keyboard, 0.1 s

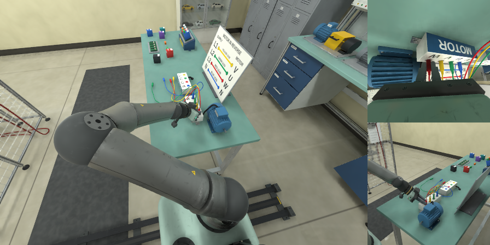R 79 587 513, 56 64 53, -68 0 73, 11. Camera 652, 0 80 60, 100 0 0

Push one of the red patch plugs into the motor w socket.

> x11
